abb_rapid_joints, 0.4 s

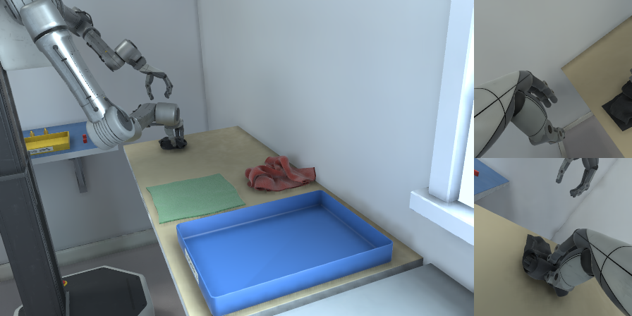R joints 18 20 -61 96 32 -34 -9, 473 83 29, 10 27 -96, 35 89 29, 5, tips 17 42 134, 27 62 136, 6 64 135, -12 57 131. L joints 30 76 -76 132 6 -59 90, 476 306 178, 0 0 -100, -100 2 0, 50, tips 13 -17 134, 25 -84 135, 6 -84 136, -11 -84 131. Torso joints 925. Base. Camera 153 -1498 571, 32 87 -37, 93 -37 -6
T_ROB_R: MoveAbsJ [18.5,19.8,-60.8,96.1,32.5,-33.6,-8.9], vmax, fine, tool0;
T_ROB_R: g_MoveTo 4.9;
T_ROB_R: Set_thumb [17.1,41.9,134.2];
T_ROB_R: Set_index [26.5,62.1,136.3];
T_ROB_R: Set_middle [6.2,63.8,134.8];
T_ROB_R: Set_ring [-11.6,57.3,131.4];
T_ROB_L: MoveAbsJ [29.6,75.7,-76.0,131.6,5.8,-58.7,90.4], vmax, fine, tool0;
T_ROB_L: g_MoveTo 50.1;
T_ROB_L: Set_thumb [13.1,-17.5,134.4];
T_ROB_L: Set_index [24.7,-83.9,135.5];
T_ROB_L: Set_middle [6.4,-83.7,135.5];
T_ROB_L: Set_ring [-11.4,-84.1,131.2];
Set_torso [924.8];
Set_base [0.0,0.0,0.0];

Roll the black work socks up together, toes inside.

T_ROB_R: MoveAbsJ [27.1,16.1,-63.6,97.7,33.1,-52.1,-3.5], vmax, fine, tool0;
T_ROB_R: g_MoveTo 0.2;
T_ROB_R: Set_thumb [20.2,69.3,122.1];
T_ROB_R: Set_index [22.2,43.2,128.7];
T_ROB_R: Set_middle [5.8,56.6,132.1];
T_ROB_R: Set_ring [-11.5,56.9,130.8];
T_ROB_L: MoveAbsJ [29.6,75.7,-76.0,131.6,5.7,-58.7,90.5], vmax, fine, tool0;
T_ROB_L: g_MoveTo 50.0;
T_ROB_L: Set_thumb [13.1,-16.8,134.3];
T_ROB_L: Set_index [24.6,-84.9,135.2];
T_ROB_L: Set_middle [6.4,-83.6,135.5];
T_ROB_L: Set_ring [-11.3,-83.5,131.6];
Set_base [0.1,0.1,0.0];
